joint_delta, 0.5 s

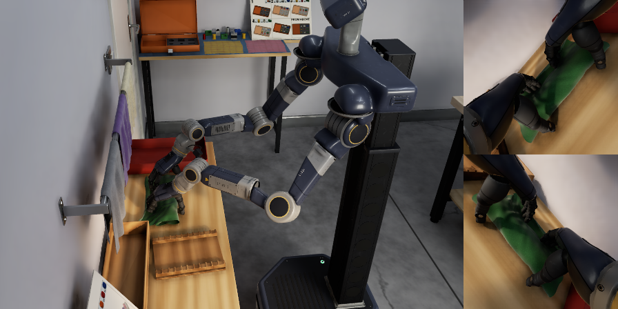R joints 18 38 -46 68 27 -57 3, 614 -82 14, 1 5 -100, 93 37 3, 89, tips 15 -5 124, 21 99 125, 4 99 126, -13 99 122, -28 100 105. L joints 17 44 -59 65 31 -53 14, 615 40 14, 1 -6 -100, -92 38 -3, 89, tips 15 5 124, 21 -99 125, 4 -99 126, -13 -99 122, -28 -99 105. Torso joints 594. Base. Camera 557 1322 1057, -11 -83 -54, -99 12 1

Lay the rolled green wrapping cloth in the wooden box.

R499501500497501501500458t500521500i500478501m500477500r500475500l500477504 L500500500498500502500456t500478500i500523500m500524500r500525500l500524504
